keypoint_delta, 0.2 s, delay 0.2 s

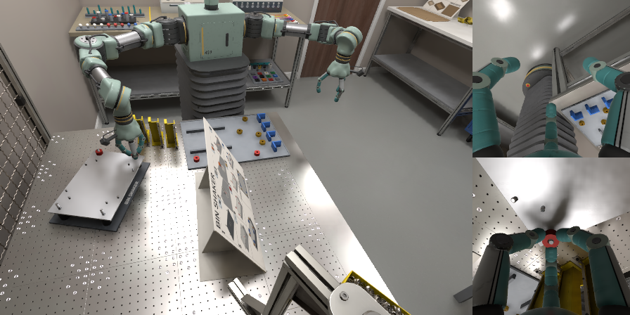R -342 686 721, 1 100 -1, -45 1 89, 18, tips 0 -18 145, 14 8 145, -15 9 145. L 475 589 1081, 1 100 0, 16 0 -99, 94, tips 0 55 146, 47 -27 147, -47 -27 147. Base. Camera 767, 4 69 72, 100 -6 0

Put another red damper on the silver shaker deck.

R500508500493501513507500486t500509496i489493494m513493493 L500500500499500504501500495i501500500m500500499 B500500500
